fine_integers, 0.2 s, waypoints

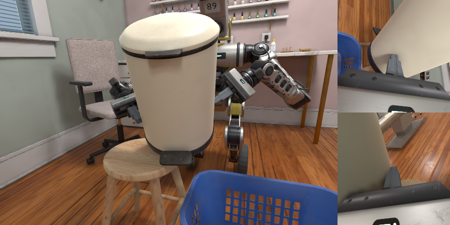R 673 -164 610, 61 72 -33, 68 -69 -24, 0. L 540 62 648, 57 -69 -44, -24 -66 72, 0. Camera 1188 138 790, -90 -34 -27, -34 94 -4
67296,-16383,60993,-20552,-6405,-12989,0,53975,6181,64754,21352,443,8176,0

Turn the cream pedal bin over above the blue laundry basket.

66128,-12601,62092,-20615,-6492,-11710,5,53008,7669,66382,21294,1447,7244,0
